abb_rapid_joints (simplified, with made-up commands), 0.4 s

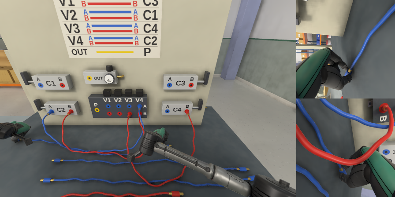R joints 57 17 -70 88 1 -91 34, 571 -82 14, 16 -60 -79, 97 23 2, 1, tips 14 35 124, 16 58 126, 6 44 69, -9 40 61, -21 40 55. L joints 71 55 -78 38 56 -27 -11, 615 676 14, 4 61 -79, -100 3 -3, 1, tips 15 -35 124, 16 -58 126, 7 -44 71, -9 -40 62, -21 -39 56. Torso joints 269. Base. Head 0 22. Camera 137 0 502, 89 0 -46, 0 -100 0
T_ROB_R: MoveAbsJ [57.3,17.4,-70.0,87.9,1.4,-91.0,33.9], v10, fine, tool0;
T_ROB_R: g_MoveTo 1.3;
T_ROB_R: Set_thumb [14.3,34.8,124.2];
T_ROB_R: Set_index [15.7,58.1,125.8];
T_ROB_R: Set_middle [6.4,44.1,68.9];
T_ROB_R: Set_ring [-9.5,40.0,60.9];
T_ROB_R: Set_little [-21.1,39.9,55.2];
T_ROB_L: MoveAbsJ [71.2,55.2,-78.0,37.8,56.3,-27.2,-10.8], v10, fine, tool0;
T_ROB_L: g_MoveTo 0.8;
T_ROB_L: Set_thumb [14.6,-35.3,123.7];
T_ROB_L: Set_index [15.9,-58.4,126.1];
T_ROB_L: Set_middle [6.7,-43.9,70.6];
T_ROB_L: Set_ring [-9.5,-40.0,62.1];
T_ROB_L: Set_little [-20.6,-39.1,55.7];
Set_torso [268.7];
Set_base [0.0,0.0,0.0];
Set_head [0.1,22.0];

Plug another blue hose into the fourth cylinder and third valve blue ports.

T_ROB_R: MoveAbsJ [57.5,17.5,-69.8,88.3,1.8,-91.5,33.5], v10, fine, tool0;
T_ROB_R: g_MoveTo 0.0;
T_ROB_R: Set_thumb [20.3,71.1,106.1];
T_ROB_R: Set_index [23.7,21.0,104.8];
T_ROB_R: Set_middle [6.5,44.2,64.2];
T_ROB_R: Set_ring [-9.4,41.0,57.3];
T_ROB_R: Set_little [-21.3,41.2,51.9];
T_ROB_L: MoveAbsJ [71.4,56.0,-77.9,39.2,56.0,-28.1,-10.4], v20, fine, tool0;
T_ROB_L: g_MoveTo 0.0;
T_ROB_L: Set_thumb [19.4,-70.4,105.7];
T_ROB_L: Set_index [23.9,-21.4,105.1];
T_ROB_L: Set_middle [6.7,-43.9,66.6];
T_ROB_L: Set_ring [-9.5,-40.1,58.2];
T_ROB_L: Set_little [-20.7,-39.6,52.8];
Set_base [0.0,0.1,0.0];
